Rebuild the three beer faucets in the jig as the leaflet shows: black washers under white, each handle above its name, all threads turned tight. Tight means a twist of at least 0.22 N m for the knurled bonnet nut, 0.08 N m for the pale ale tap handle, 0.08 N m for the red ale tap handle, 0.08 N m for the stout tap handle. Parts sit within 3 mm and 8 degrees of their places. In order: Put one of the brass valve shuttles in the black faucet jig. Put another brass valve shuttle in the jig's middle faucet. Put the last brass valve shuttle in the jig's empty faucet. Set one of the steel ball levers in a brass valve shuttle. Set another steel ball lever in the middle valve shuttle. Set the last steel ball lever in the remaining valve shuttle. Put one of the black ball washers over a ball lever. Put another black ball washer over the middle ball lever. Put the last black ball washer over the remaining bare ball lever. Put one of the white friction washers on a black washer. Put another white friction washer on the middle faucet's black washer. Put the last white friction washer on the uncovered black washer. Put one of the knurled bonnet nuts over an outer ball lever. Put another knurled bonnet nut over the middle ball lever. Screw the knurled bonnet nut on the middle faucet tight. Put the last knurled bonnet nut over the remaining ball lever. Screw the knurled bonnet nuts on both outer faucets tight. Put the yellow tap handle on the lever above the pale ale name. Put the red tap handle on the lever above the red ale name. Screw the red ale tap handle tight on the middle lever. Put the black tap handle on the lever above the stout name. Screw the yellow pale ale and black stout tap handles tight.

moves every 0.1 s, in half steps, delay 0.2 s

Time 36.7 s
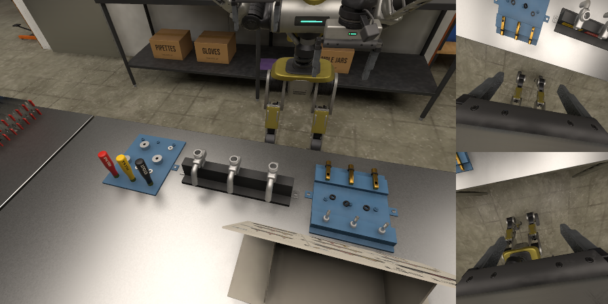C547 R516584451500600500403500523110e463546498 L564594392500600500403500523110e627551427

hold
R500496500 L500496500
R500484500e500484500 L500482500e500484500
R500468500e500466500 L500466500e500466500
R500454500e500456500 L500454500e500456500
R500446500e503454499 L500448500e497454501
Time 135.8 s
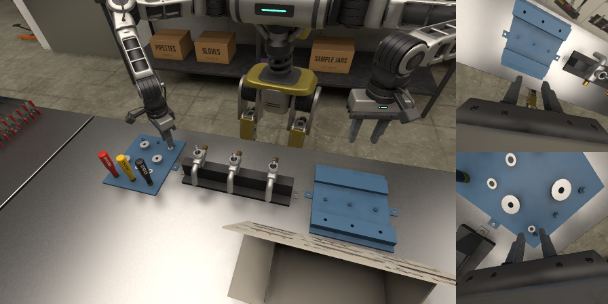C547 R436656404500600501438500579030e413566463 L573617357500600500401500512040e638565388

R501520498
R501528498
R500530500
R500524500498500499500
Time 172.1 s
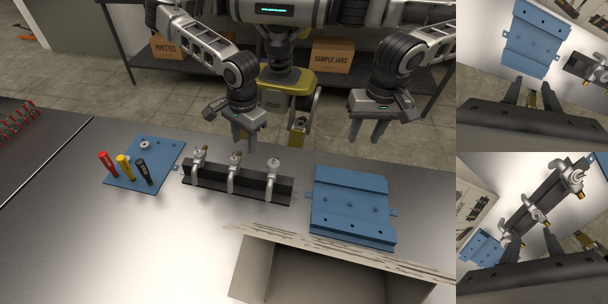C547 R499624365500600499433501574046e455556419 L573617357500600500401500512040e638564388

R404508546502492501500
R404508548500492500500e431492562
R404506546500492500500e436496564
R404506546502490501500e439504569
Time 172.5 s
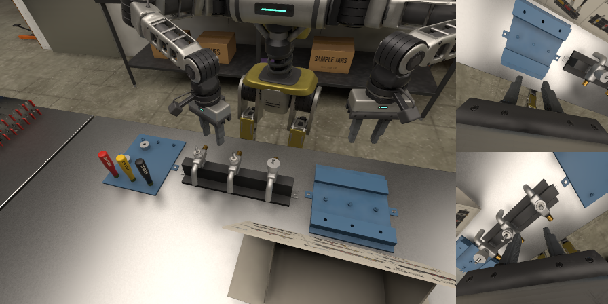C547 R478626376500600500428500570046e437556430 L573617357500600500401500512040e638564388

R404508546502490501500e445508569
R404510546502492501500e451508571
R404512546500492500500e457510571
R406516546500490500500e464510569
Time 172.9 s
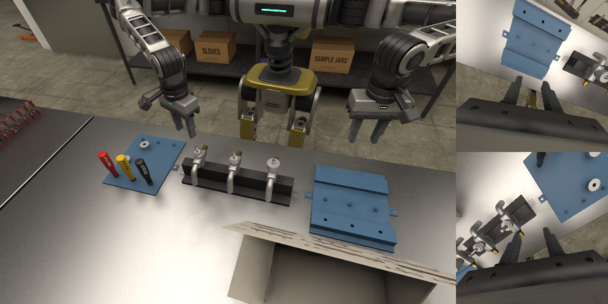C547 R457627386500600500424500565046e423556445 L573617357500600500401500512040e638564388

R407520545502488501500e469514568
R407524545502488501500
R409532545499488502500
R414542542499490502500
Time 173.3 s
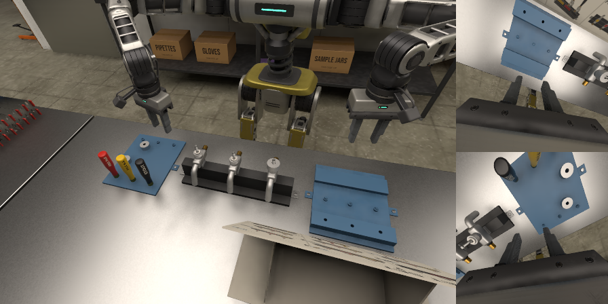C547 R437631395500600500419500558046e415559460 L573617357500600500401500512040e638564388

R419554538500494500500
R432566531
R446576525
R466570517
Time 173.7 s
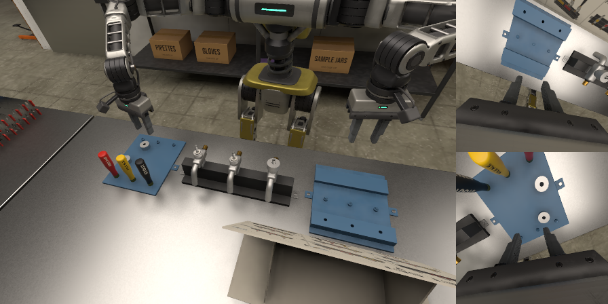C547 R418641404501600500415501553046e411564472 L573617357500600500401500512040e638564388

R483554507
R496532501e501506490
R500514500
hold
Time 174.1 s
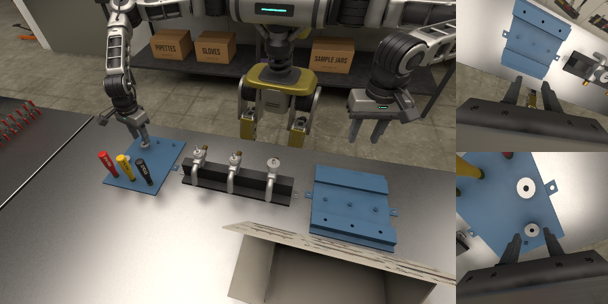C547 R412655407500600500415500553046e411570474 L573617357500600500401500512040e638564388

hold
hold
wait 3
R502510501
R502520501
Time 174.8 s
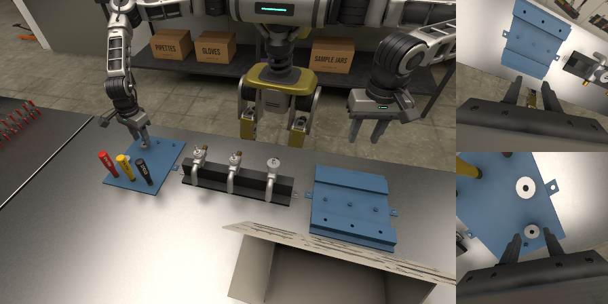C547 R412656407500600500415500553046e411570473 L573617357500600500401500512040e638564388

R500528500
R500530500
R500524500
R500514500
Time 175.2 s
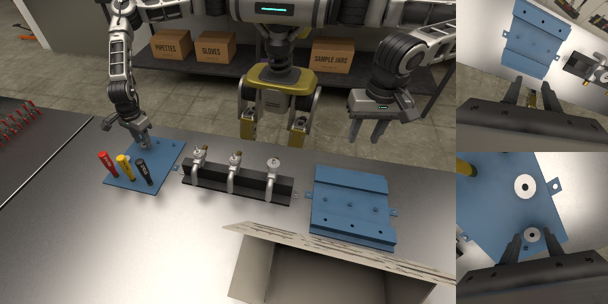C547 R412660407500600500415500553046e411571472 L573617357500600500401500512040e638564388

R500506500
hold
hold
R500500500500500500460
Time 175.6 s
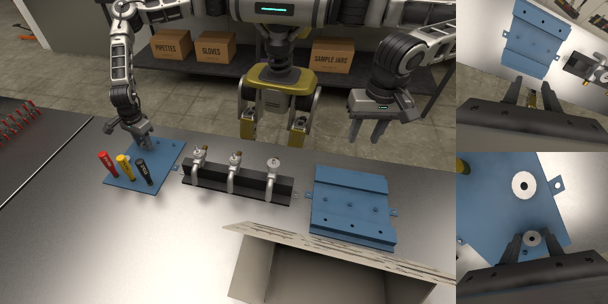C547 R412663407500600500415500553046e411573471 L573617357500600500401500512040e638564388

R500500500500500500460
R500500500500500500460
hold
hold
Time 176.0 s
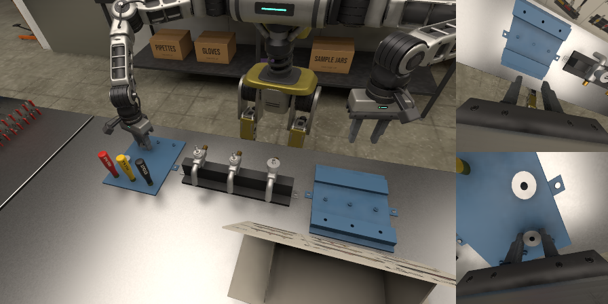C547 R412663407500600500415500553033e411573471 L573617357500600500401500512040e638564388

hold
R501482498
R503458497
R515432492
R529418486
R546416474e504464489
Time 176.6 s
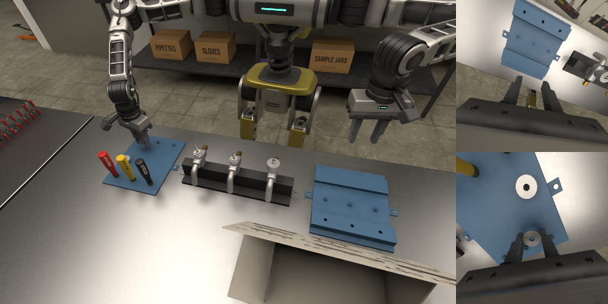C547 R413659407500600499415500553033e411571472 L573617357500600500401500512040e638564388

R563424467502502501500
R575434460502508501500
R583444456500514500500
R586456453500514500500
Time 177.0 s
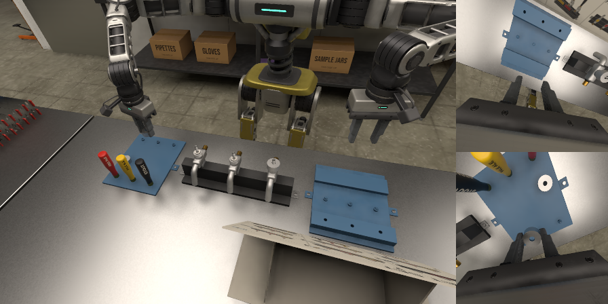C547 R422642402500600500416500554033e412564470 L573617357500600500401500512040e638564388

R589462450501514498500e526478437
R591470450501514498500e534474429
R593474451500512500500e538480430
R593476449498512499500e543488429
